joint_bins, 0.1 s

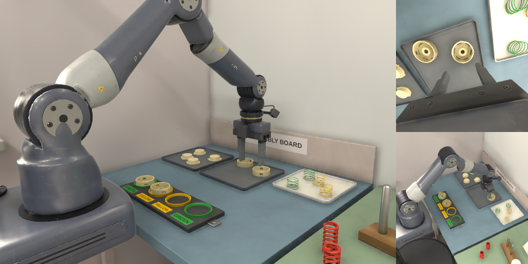R joints 1 58 67 0 56 -1, 612 -9 59, 0 0 -100, 0 -100 0, 65. Torso joints 522. Base. Camera -101 -600 365, 63 74 -23, 76 -65 -4

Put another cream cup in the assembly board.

129 133 120 128 131 127 150 128 128 128 128
